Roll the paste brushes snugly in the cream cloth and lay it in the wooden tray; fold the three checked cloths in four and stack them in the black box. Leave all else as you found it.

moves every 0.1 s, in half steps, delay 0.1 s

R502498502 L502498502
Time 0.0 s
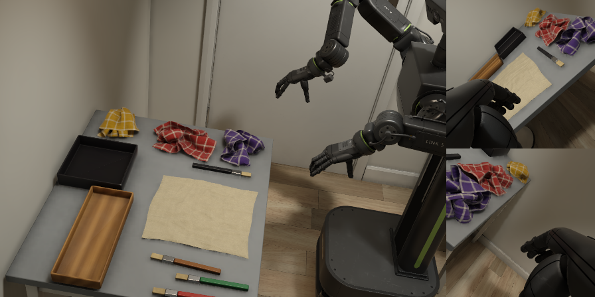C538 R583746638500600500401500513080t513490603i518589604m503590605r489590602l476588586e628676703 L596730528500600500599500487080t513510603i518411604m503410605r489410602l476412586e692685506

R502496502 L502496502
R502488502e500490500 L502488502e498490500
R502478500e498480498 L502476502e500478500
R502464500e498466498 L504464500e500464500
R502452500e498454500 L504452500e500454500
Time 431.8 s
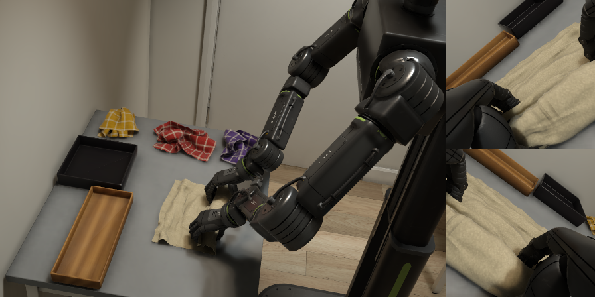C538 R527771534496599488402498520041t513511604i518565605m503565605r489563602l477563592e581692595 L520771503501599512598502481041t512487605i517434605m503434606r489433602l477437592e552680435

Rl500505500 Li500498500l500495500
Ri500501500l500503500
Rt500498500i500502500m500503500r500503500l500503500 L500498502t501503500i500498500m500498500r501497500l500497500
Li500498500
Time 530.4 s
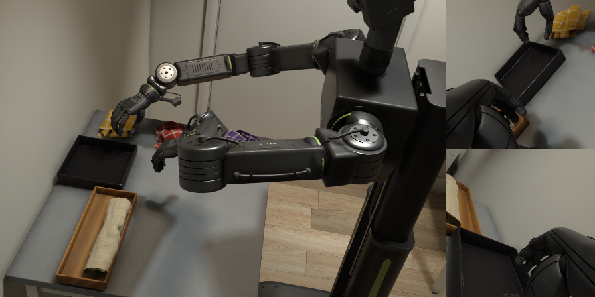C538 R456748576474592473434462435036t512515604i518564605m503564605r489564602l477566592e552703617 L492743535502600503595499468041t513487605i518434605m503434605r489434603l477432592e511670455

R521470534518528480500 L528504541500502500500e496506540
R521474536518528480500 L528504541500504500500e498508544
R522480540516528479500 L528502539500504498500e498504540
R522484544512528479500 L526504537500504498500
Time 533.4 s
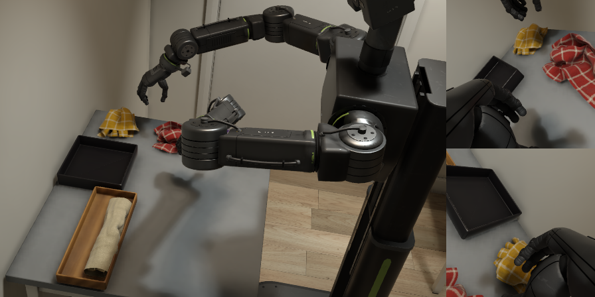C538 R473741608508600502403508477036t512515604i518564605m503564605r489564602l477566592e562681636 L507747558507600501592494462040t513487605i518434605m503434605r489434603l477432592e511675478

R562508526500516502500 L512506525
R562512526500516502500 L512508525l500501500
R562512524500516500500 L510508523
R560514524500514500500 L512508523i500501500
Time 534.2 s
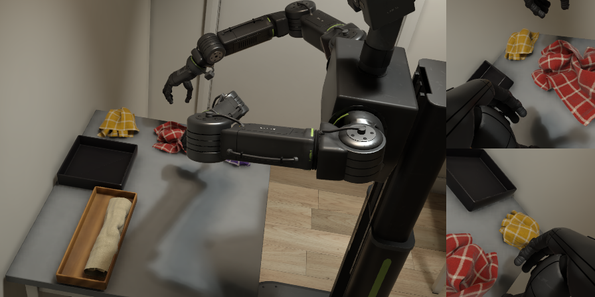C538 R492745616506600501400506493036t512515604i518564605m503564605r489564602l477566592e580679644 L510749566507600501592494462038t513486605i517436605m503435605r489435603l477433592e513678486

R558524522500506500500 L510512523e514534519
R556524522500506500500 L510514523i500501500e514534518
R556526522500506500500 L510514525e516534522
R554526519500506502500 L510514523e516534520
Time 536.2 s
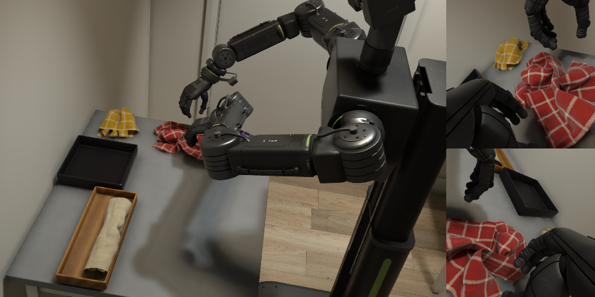C538 R504756616502600495416499445031t513518604i518561605m503561605r489562602l477563592e587679646 L511757580502600504593500464032t513483605i517438605m503438605r489438602l477436592e522696495

R500510482498448502500t500501500i500499500 L501512512e519524512
R502510484498448502500t500504500i500498500 L501512512502498502500e519524512
R502512482500448502500t500499500i500501500m500501500r500499500 L501512514e521522512
R504514484500448502500i500501500m500499500 L501512512e521522514
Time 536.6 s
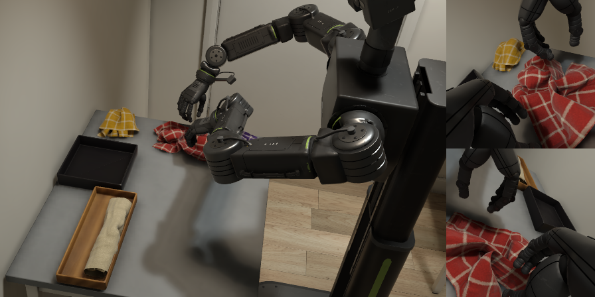C538 R504758614502600494435497424027t513520604i518559605m503561605r489561602l477563592e583683644 L511759583500600505594501465032t513483605i517438605m503438605r489438602l477436592e525700497

R504514484500450500500i500501500 L501512512e521522512
R505514486500450500500 L499514508e521522512
R505514488500450500500m500501500l500499500 L499514508500498500500e521522512
R505514490502450500500i500499500m500500501 L499514506e519520510
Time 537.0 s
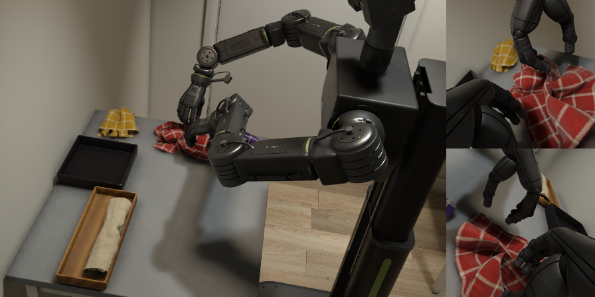C538 R504760612503600495455497411029t513519604i518560605m503560605r489560602l477563592e577686641 L511761585500600505594502466032t513483605i517438605m503438605r489438602l477436592e528704499

R505514492502452500500 L502514504e519520508
R503516494502464500500m500499500 L502516500e518520504
R502518496500478500500 L502518498e518520502
R502520498500488500500 L502518498
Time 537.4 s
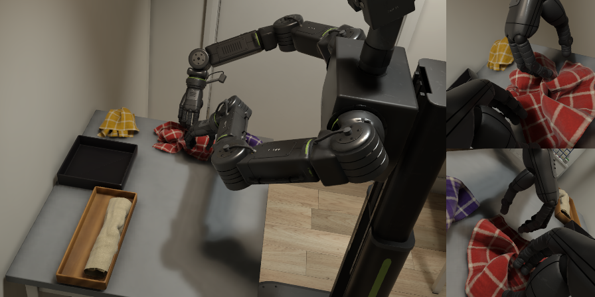C538 R504763611504600496481497402028t513519604i518559605m503560606r489560602l477562592e572689638 L511764586500600505594502466032t513483605i517438605m503438605r489438602l477436592e531707500

R502522498 L502518498
R502522498500496500500 L502520498
R502524496 L502522496
R502524496502496500500 L502522498
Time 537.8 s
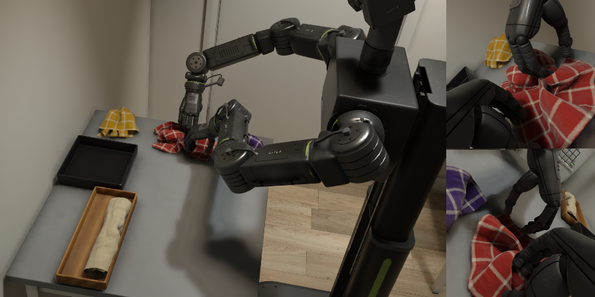C538 R505767611505600496485497401028t513519604i518559605m503560605r489560602l477562592e570692636 L511767586500600505594502466032t513483605i517438605m503438605r489438602l477436592e533709500

R502524498 L502522498
R502516498
hold
L502502498
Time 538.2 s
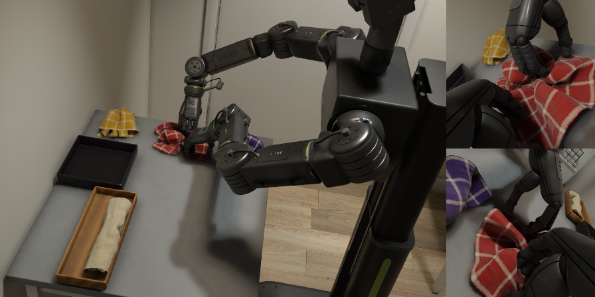C538 R505771611505600497487497401028t513519604i518559605m503559605r489560602l477562592e568694635 L511770586500600505594502466032t513483605i517438605m503438605r489438602l477436592e534711500

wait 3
R502500498
L502502498
R502502498 L502504498
L502504498
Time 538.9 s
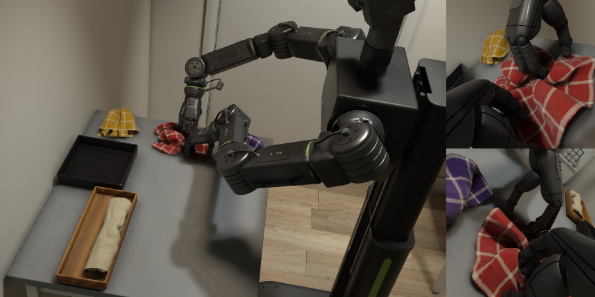C538 R505771611505600497487498401028t513519604i518559605m503559605r489560602l477562592e568694635 L511771586500600505594502466032t513483605i517438605m503438605r489438602l477436592e535711500

Rm500501500 L502504498
R502502496 L500504498
L500506498
hold
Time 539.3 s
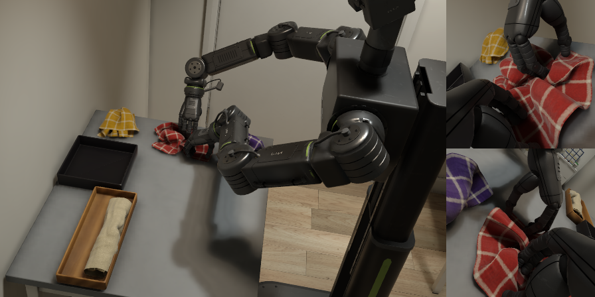C538 R505771611505600497487497401028t513519604i518559605m503560605r489560602l477562592e568694635 L511772586500600505594502466032t513483605i517438605m503438605r489438602l477436592e535711501

Rt500503500i500499500r500496500l500496500 Lt500496499i500502500m500501500r500505500l500505500
R500502500t501511498i500495499m500498500r500494500l500495500 Lt501488497i500506499m500503499r500506500l500506500
Rt502518495i500491498m500496499l500495500 L502504496t501480495i500510498m500505499
R502502500t502519494i500490498m500494499r500496500l500497500 Lt501481495i500510498m500505499l500503500
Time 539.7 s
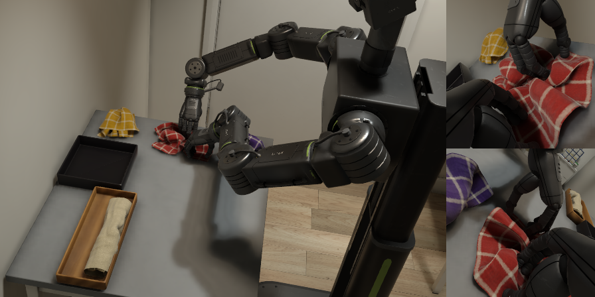C538 R505771611505600497486497401023t513522604i518558605m503559605r489557602l477558592e568694635 L511772586500600505594501466027t513479604i517441605m503439605r489442602l477440592e535711501

Rt501510497i500494499l500497500 Lt501490498i500506499m500504500r500502500l500503500
R502502498t499501500i500498500r500497500l500497500 Lt500500501i500501500r500503500l499504500
Rt499497501i500499500m500498500r500497500l500497500 L500502498t499505503m500502501r500504500l499504500
Rt499496502i500500501r500497500l500497500 L500502498t499506502i500498501r500504500l500504500
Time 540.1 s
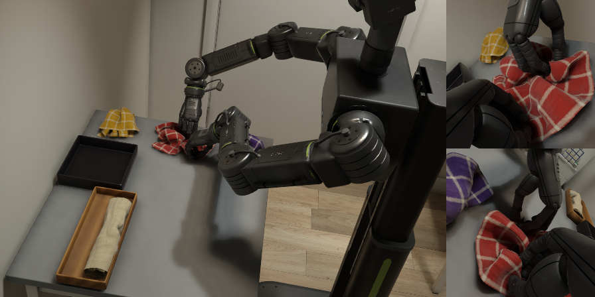C538 R505771611504600497487497401006t515534601i518551604m503555604r489553602l476554592e568694635 L511772586500600505594502466004t514463600i517449604m503444604r489445602l477444592e535711501

Rt499496502i500501501m500500501 Lt499506502r500503500
Rt499496502i500502501r500498500 L502504498r500502500l500502500
Rm500500501r500498500l501498500 Lt500504501i500499501
R502504500 Lt500504501
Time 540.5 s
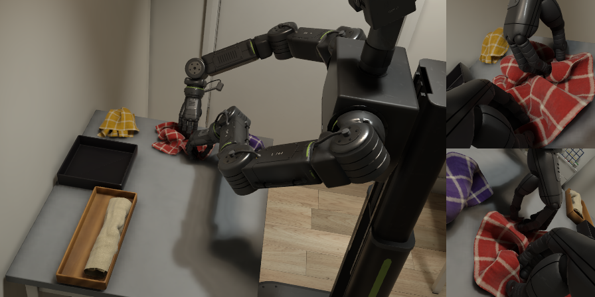C538 R505771611504600497487497401009t514530603i518550604m503553604r489551603l476552592e568694634 L511772586500600505594502466009t513469603i517448604m504445604r489449602l477448592e535711501

Rt500499501l500499500 Li500498500
Rt500497501i500503501m500501501r500502500l500503500 L502504498t500506501i500497500m500499501r500497500l500497500
R502502500t500496500i500504501m500502501r500506500l500506500 Lt500507501i500496500m500498501r500494500l500494500
Ri500504501m500503501r500506499l500506500 L502502496t500508502i500496501r500493500l500493500
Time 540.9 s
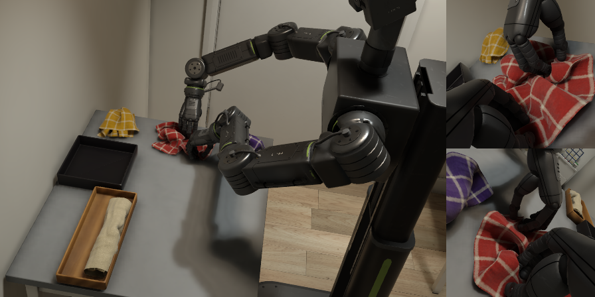C538 R505771611504600497487497401012t513527604i518551605m503553604r489550603l477551592e568694634 L511772586500600506594502466012t513471603i517447605m503445604r489449602l477448592e535711501

R502504500t499496500i500505501l500505500 Lt499508502m500497502
Rt500498500m500503501r500502500 L500504496t499508502r500498500
Rt500503500i500501500m500501501r500496500l500496500 Lt500501501i500501500m500499501r500504500l500504500
R502502498t501509498i500496499m500499500r500494500l500494500 Lt500493499i500505499m500501500r500507500l500506500
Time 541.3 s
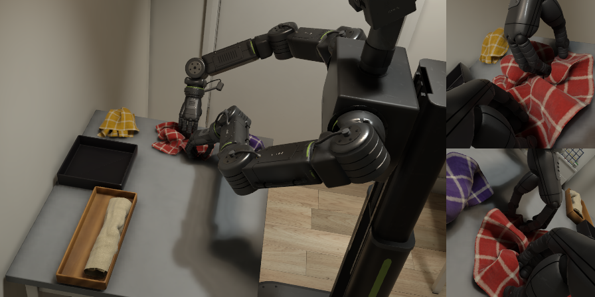C538 R505771611504600497486497401018t513523604i517554605m503555604r489556602l477557592e568694634 L511772586500600505594502466018t513475604i517443605m503445605r489442602l477441592e535711501

Rt501515496i500493498m500497499 L502504496t501488496i500507498m500503499l500506500
R502502500t501516494i500492497m500497499 Lt501489497
Rt501514495i500493498m500497500r500498500l500499500 Lt501488496i500506498m500504499r500502500l500502500
R502502500m500497500l500499500 Lt501490496i500506498
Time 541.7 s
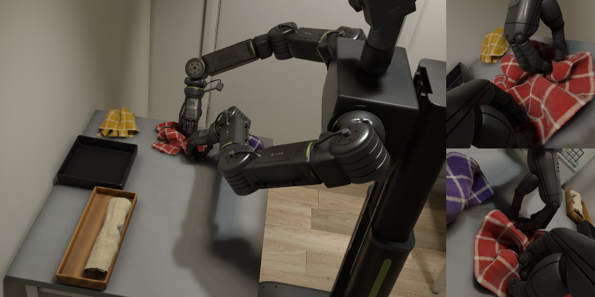C538 R505772611505600497486497401004t514534602i517549604m503553604r489550602l477552592e568694634 L511772586500600505594502466004t514465602i517449604m504447604r489449602l477447592e535711501

Ri500493498 Lm500503500l500501500
R502504500m500497500r500498500l500498500 L502502498t500494497i500505499r500501500l500502500
Rt500506498i499493498l500498500 Lt500496499i500504500r500501500
Rt500504499i499494499m500499500r500498500 L502504498t500498500i500503500m500501501r500502500
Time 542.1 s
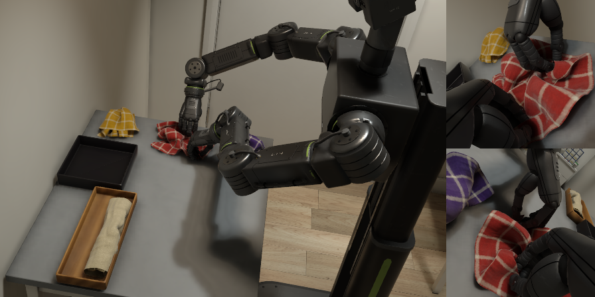C538 R505772611504600497486497401001t514537601i518550604m503551604r489549602l477551592e568694634 L511772586500600505594502466000t514462601i518451603m504449603r489450602l477449592e535711501

Rt500501500i499496499r500498500l500498500 Lt500500501i500502500l500501500
Rt500499501i500497500r500497500 Lt499502501i500501500r500502500l500502500
R502502500t500504499i500495499m500499500 Lt500498499i500503499m500502500
Rt500506498i500494498 Lt500497499
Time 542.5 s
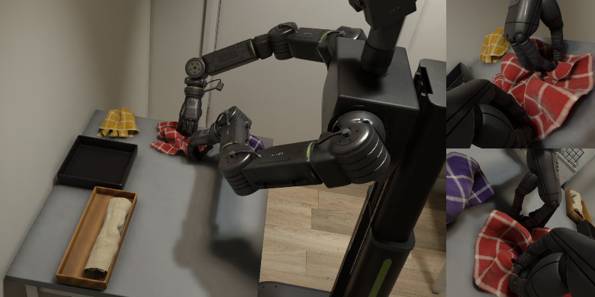C538 R505772611505600497486497401001t513535602i517549605m503549604r489546603l477548592e568694634 L511772586500600506594502466001t514464602i518451604m504450604r489453602l477451592e536711501

R502504500t501512495i500491497m500497500l500499500 L502502496t501492497i500505498m500503500r500501500
R502504500t501513494i499490496m500496499 Lt501488495i499507497m500504499
Rt501513494 L502504496i499508497
R502504502t501513494r501498500l500499500 Lt501488494
L502504498t501488495l500501500
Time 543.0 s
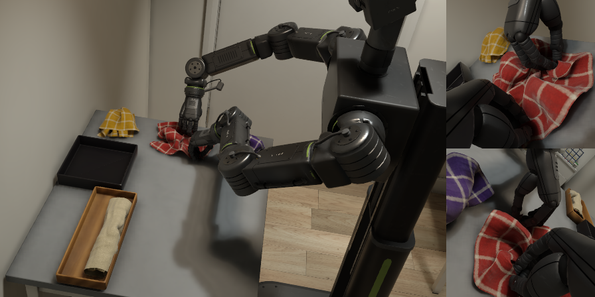C538 R505771611505600497486497401000t513536602i517548605m503548604r489546603l476547592e568694634 L512772585500600505594502466000t514463602i517451604m503453603r489454602l477452592e535712500

R502502502 Lr500501500
Rt502513494i500489496
R502504502 Lm500502500l500501500
R502504500m501496499 L502504496
Rt502514494 Lt501488494i500509497
Rl500499500 Li500510497r500501500
Rr500498499
hold
Lm500502499
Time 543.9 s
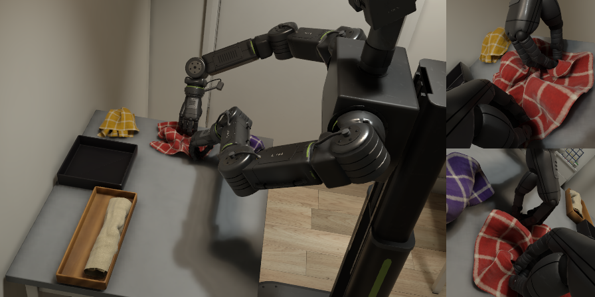C538 R505771612504600497486497401000t513536602i517548605m504548604r490544602l476545592e568694634 L512772585500600506594502466000t513462602i518451605m503454604r489456602l477454592e535712500

Ll500501500
R502500500 L500500498
R502492500 L500492498
R502484500 L500482496
R502474498 L500474496
R502468498500506500500 L501468492
R500466496500516500500i500489496 L499466488
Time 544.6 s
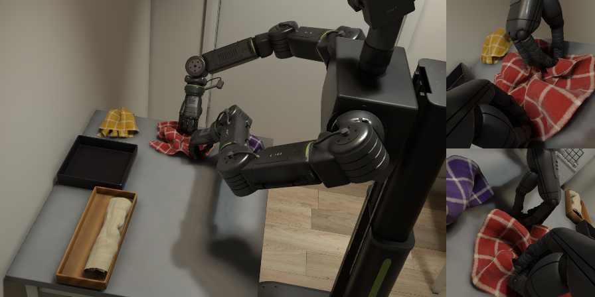C538 R505770612505600497486498401000t514536602i517548605m504548605r490544602l476545592e569693635 L512770585500600505594502466000t513461601i518451605m503454604r489456602l477454592e535711500

R498466496500524500500 L498466482502498500500
R497466494500530500500 L494466475
R497466492500534500500m500495498 L493464469502496500500
R495464489500536500500t501514494 L490462463
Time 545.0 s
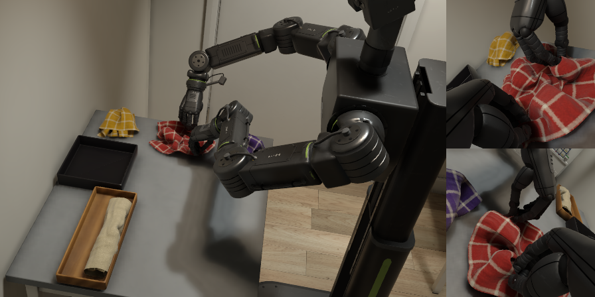C538 R505765612505600497476498403000t514537602i518547605m504548605r490543602l476545592e572691638 L511765583500600506594502467000t513461601i518451605m503454604r489456602l477454592e532711497

R495464489500536500500l501499500 L488462459
R493462487500536500500r500499500 L486462454500498498500e472486459
R495462487500534500500t501514493i498488495 L485462452500496498500t502488495e470482457
R495460485500534500500 L484460454e464470458
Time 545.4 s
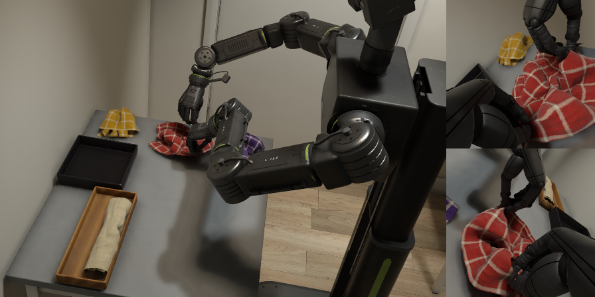C538 R503759611504600496458498409000t514538602i519548605m504545604r490543602l477544592e577687641 L509759577500600506595502468000t513461601i518451605m503454604r489456602l477454592e529710490

R496460483500536500500 L486458454502496500500e458454462
R496458480498536500500 L486458454i499511496m500503499e451436465
R497456474498538500500 L487456452500496500500r500501500e451426467
R497454468498538500500 L485456450500494500500e453424465
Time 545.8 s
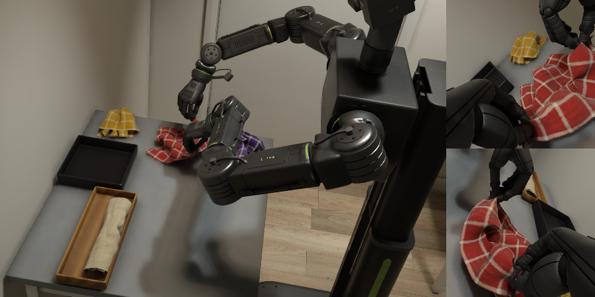C538 R502753608504600496441499419000t514538602i517548605m503545603r490542602l477544592e580683643 L507753570500600508595502470000t513461602i518451605m503453604r489456602l477454592e522703484

R496454463498538500500 L483454448t502488494e459426466
R496452457498538502500 L483452446500494500500e466432462
R497452453498538502500 L481452444e470434459
R495450449498538502500 L481452444500494500500e476440459
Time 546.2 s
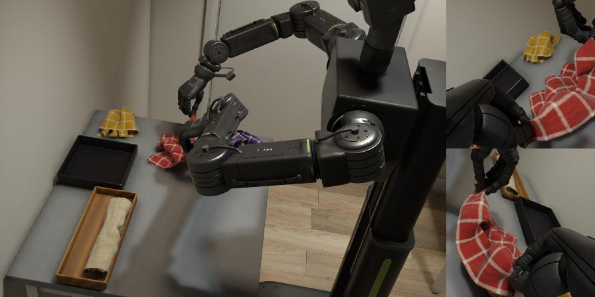C538 R502747604503600494427498431000t514538602i517548605m503545604r490542602l477544592e583680645 L504747564500600508596502473000t513461602i517451605m503454604r489457602l477454592e515692478

R495452447498538500500 L481452444500494502500e478436458
R495452445498538500500 L481452446e482434462
R495452447498538500500 L481454446500494502500e484430460
R495454447498538502500 L483456446e487426465
